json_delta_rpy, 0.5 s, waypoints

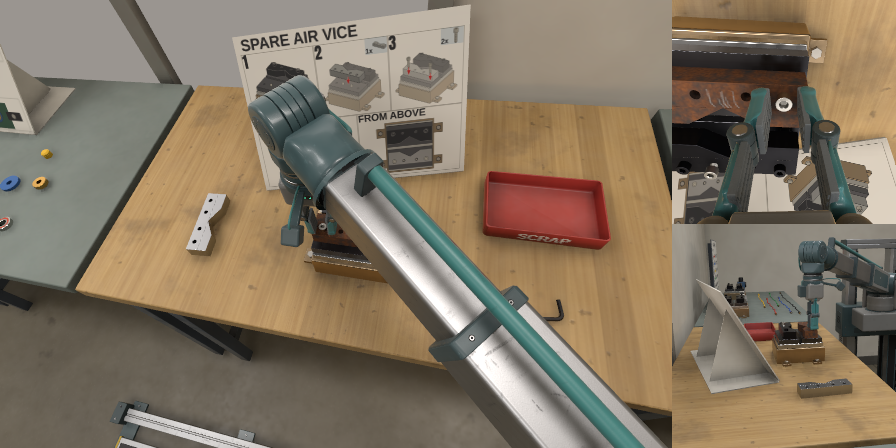R 643 -475 123, 0 0 -100, 99 11 0, 21. Base. Camera 480 -184 638, 23 -48 -84, -96 -24 -12

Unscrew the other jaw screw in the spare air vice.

{"arm": {"position": {"x": -0.1, "y": -0.8, "z": -0.7}, "rotation": {"roll": 0.0, "pitch": 0.0, "yaw": -65.4}}, "base": {"forward": 0.2, "left": 0.1, "turn_left": 0.0}}
